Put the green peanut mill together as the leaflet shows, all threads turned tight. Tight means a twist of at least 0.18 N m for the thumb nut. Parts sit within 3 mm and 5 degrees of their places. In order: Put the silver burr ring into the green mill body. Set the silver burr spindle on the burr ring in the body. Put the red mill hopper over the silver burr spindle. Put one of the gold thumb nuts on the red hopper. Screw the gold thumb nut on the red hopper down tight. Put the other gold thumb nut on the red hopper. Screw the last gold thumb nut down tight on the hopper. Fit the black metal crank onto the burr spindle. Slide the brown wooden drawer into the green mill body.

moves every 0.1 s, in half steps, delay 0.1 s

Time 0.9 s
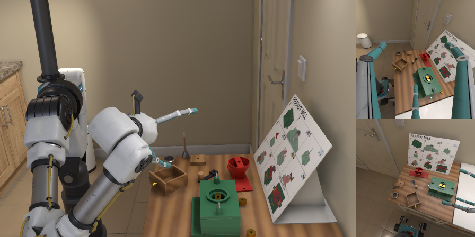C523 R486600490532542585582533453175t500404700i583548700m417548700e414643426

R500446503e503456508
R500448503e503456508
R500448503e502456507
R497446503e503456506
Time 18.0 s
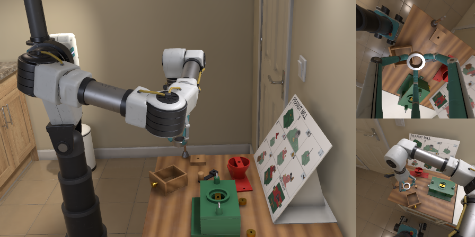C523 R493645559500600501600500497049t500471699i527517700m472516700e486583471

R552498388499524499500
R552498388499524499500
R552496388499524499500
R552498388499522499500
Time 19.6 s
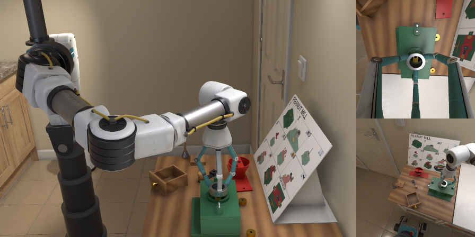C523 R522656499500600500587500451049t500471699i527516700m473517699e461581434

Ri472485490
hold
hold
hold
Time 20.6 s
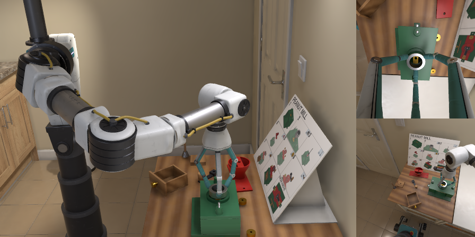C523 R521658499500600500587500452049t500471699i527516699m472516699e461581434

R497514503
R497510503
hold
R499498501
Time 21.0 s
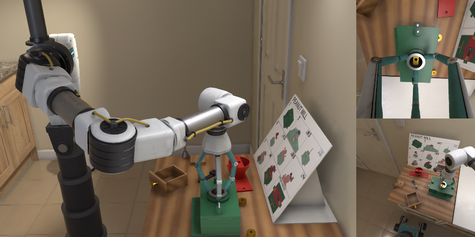C523 R521661499500600500587500452049t500471699i527516699m472516699e461583434

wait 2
Rt500510498i486493496m514492496
Rt500501500i500500501m500500501
Rt500499500i501500500m499500500
Rt500499500i501501500m499501500
Rt500498500i501501500m499501500
Rt500498500i502501500m498501500
Rt500492500i506503500m494504500
R497498503m493504500
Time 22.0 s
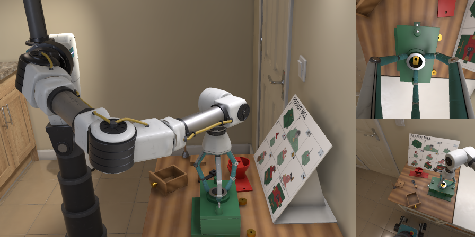C523 R521661499500600500587500452060t500464699i531519700m468519700e461583434

Rm496502500
R497498503i501500500m500500499
Rm501499500
hold
R497488503
R497472503
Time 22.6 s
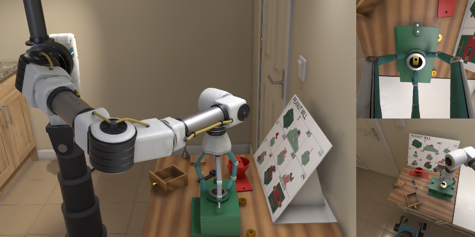C523 R521661499500600500587500452068t500460699i535520700m465520699e461583434

R499458501
R499454501
R497464500
R499478501
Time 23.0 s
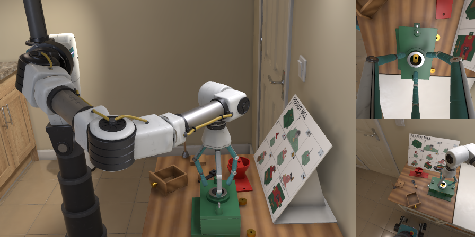C523 R521655499500600500587500452068t500460699i535520700m465520700e461581434

hold
R497496503
hold
hold
R490496520503500497500t500505500i495497500m505497500
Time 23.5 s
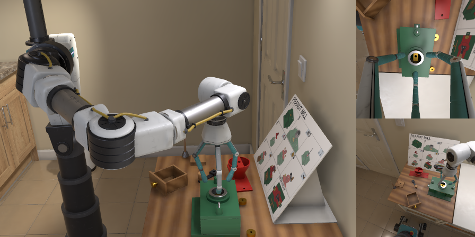C523 R521653499500600500587500452068t500460699i535520700m465520700e461580434

R481492542505500494500t500511500i490494500m510494500
R470488572508500491500t500512500i489494500m511494500
R462486595511500488500t500512500i490494500m511494500
R455486610515500486500t500505499i493496498m507496498
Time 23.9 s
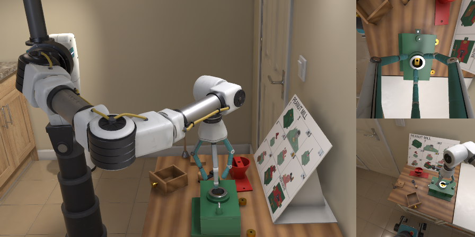C523 R519652505503600503587499451047t500470699i526515700m474515700e461580434

R452486616516502485500t500517495i477487492m522487492
R451486617516502485500t500502500i497498500m503498500
R451490617516502485500t500511497i487492496m513492496
R449494619516500485500t500493503i511506504m490506504
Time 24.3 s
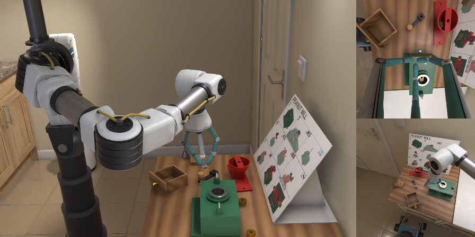C523 R512650525512599511587495450011t500485697i509505695m491505695e465583438

R449496619516500485500
R451496617516502485500
R452498619516502485500
R452498619516502485500
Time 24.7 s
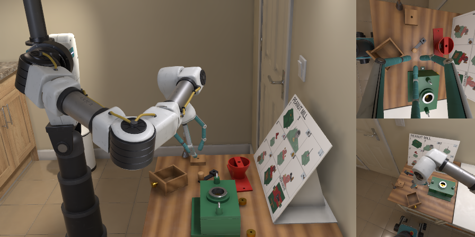C523 R503649549522595522586491449031t500478700i519511699m481511699e472589449

R452498619516502485500
R451496617516500485500
R451494617516500485500
R452494613516500485500
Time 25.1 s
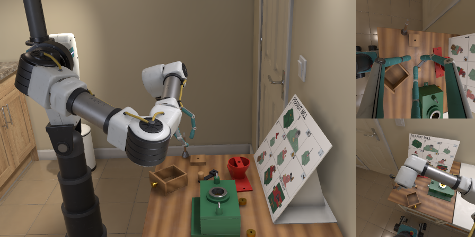C523 R496649571531590530584489447031t500478700i519511699m481511699e479595464

R456494606513502485500
R465496584511502488500
R475496561508500491500
R485496532507500495500
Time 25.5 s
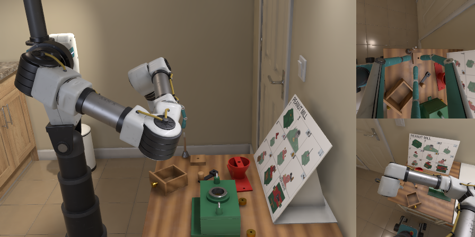C523 R490648587538585536583486446031t500478700i519511699m481511699e483599476

hold
hold
hold
hold
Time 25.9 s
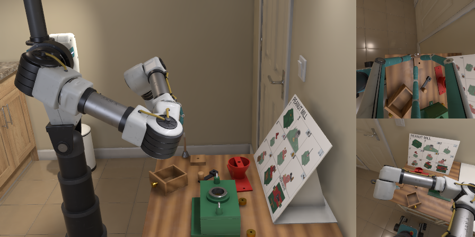C523 R488647591540583539583486445031t500478700i519511699m481511699e483601479

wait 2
R502500507493500505500
R508504512486500512500
R515506519480500519500
R520508523474500525500
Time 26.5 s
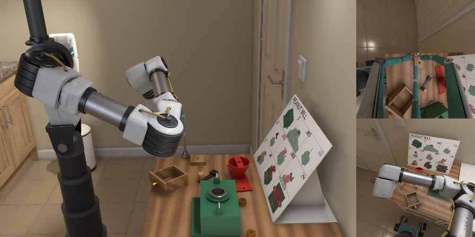C523 R489648592536586535583487446031t500478700i519511699m481511699e485599483

R523508526472500528500
R523508529470500530500
R521510527470500530500
R523510526470500530500
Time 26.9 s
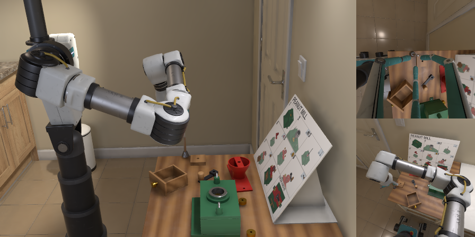C523 R492650595522595521585492448031t500478700i519511699m481511699e488597493

R521516524472500528500
R520522523476500527500
R512534516484500518500
R505544510492500509500
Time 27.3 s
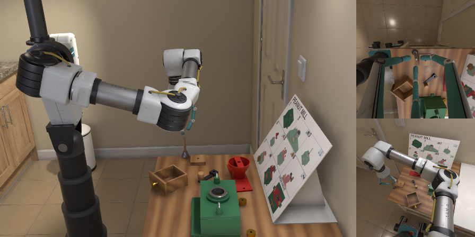C523 R495653598504600504586499448031t500478700i519511699m481511699e490594507

R499548501
R497542500
R499526501
R499512501
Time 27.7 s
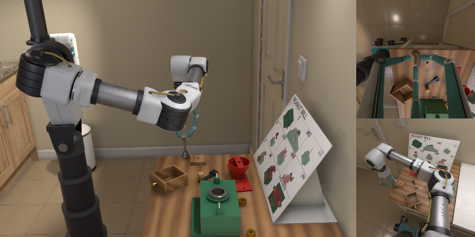C523 R495661598500600500586500449031t500478700i519511699m481511699e489597510

hold
hold
hold
hold
hold
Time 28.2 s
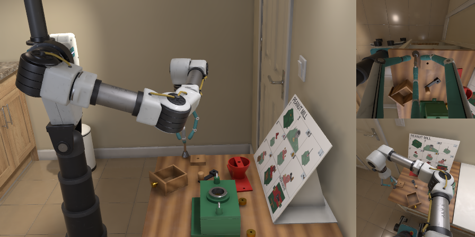C523 R496663598500600501586500448031t500478700i519511699m481511699e488597509

Rt500506500i495497500m505497500
Rt500511500i491495500m509495500
Rt500512500i490494500m510494500
Rt500503499i496498499m504497499
Rt500508497i490494496m510494496
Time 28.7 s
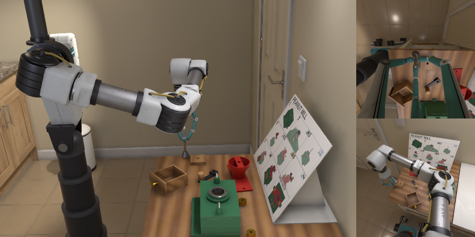C523 R496663598500600501586500448009t500490700i510506699m490506700e488597510

Rt500512496i485491494m515491494
hold
Ri486492495m514492495
Rt500511496i486492494m514492494
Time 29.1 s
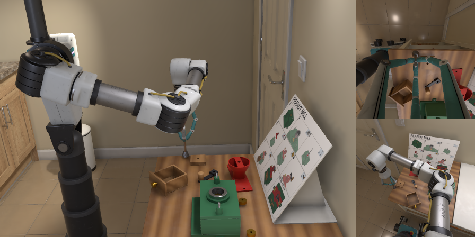C523 R496663598500600501586500448005t500491699i508504699m492504699e488597510

Ri485492494
Rm515491494
hold
R497486500t500512496i484491493m515491493
R499462499m516490493
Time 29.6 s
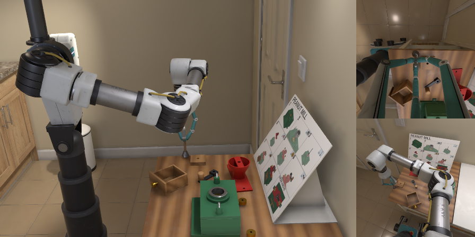C523 R496663598500600501586500448005t500491699i508505699m493504699e488597510

R505438480
R512422451
R519418423e517442424
R523420403499498501500e514438410
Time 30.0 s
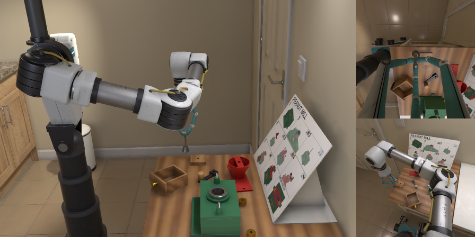C523 R496655595500600501586500448004t500492699i508504699m493504699e490593506

R526422394e508436402
R524426393499498501500e502426399
R527432390e493432394
R528444385499498499500
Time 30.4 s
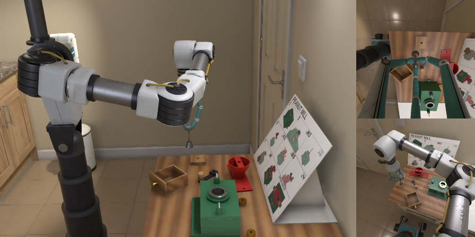C523 R501641577500600501586500449004t500492699i508504699m493504699e492582489

R531462379
R530476377499498501500
R532488375499498501500
R532494375
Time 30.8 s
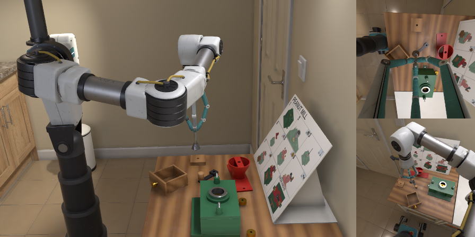C523 R508633552500600501587500450004t500492699i508504699m493504699e485574464

R532498372499498499500
R530498374497498500500
R532498372497498500500
R533498374499498501500
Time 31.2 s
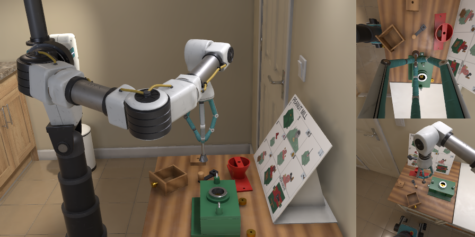C523 R513633532500600500587500451004t500492699i508504699m493504699e478573451

R532498375
R530498377499498499500
R524504395499498499500
R516518428i483492493
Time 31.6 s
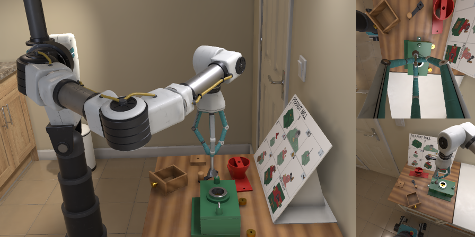C523 R519633509500600500588501452004t500492699i508504699m493504699e467572438

R508524461
hold
hold
hold
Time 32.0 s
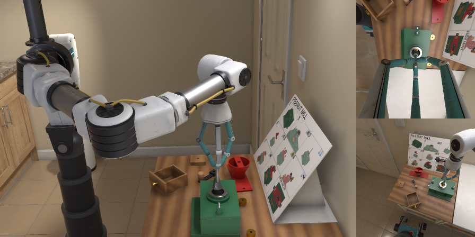C523 R521637499500600500588500453004t500492699i508505699m493504699e462573433

hold
hold
hold
hold
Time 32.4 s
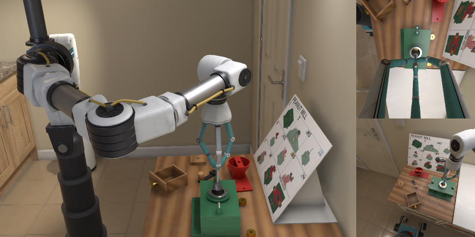C523 R521637499500600500588500453004t500492699i508505699m493504699e462573433

hold
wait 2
R499498501
hold
hold
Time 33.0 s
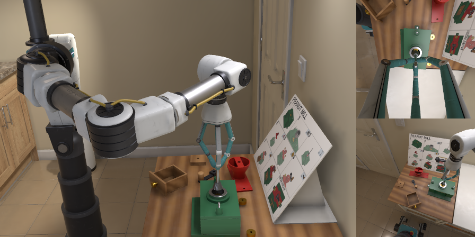C523 R522637499500600500588500453004t500492699i508505699m493504699e462573433

hold
R497508503
R496518504
R496526504
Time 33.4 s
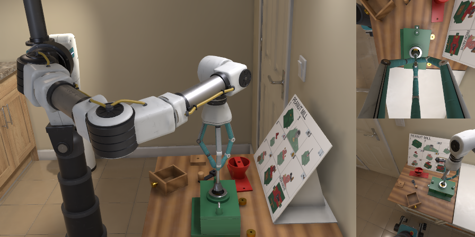C523 R522638499500600500588500453004t500492699i508505699m493504699e462573433

R499524504
R497522503
R497520503
R497520503
